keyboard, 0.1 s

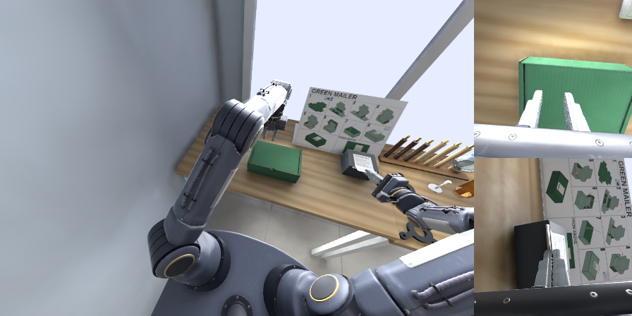R 568 580 371, -13 31 94, 11 -94 33, 0. L 148 520 529, -1 100 0, 95 1 -31, 30. Base. Camera 1447, 0 79 61, 100 0 0

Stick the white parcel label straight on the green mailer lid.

R> r5
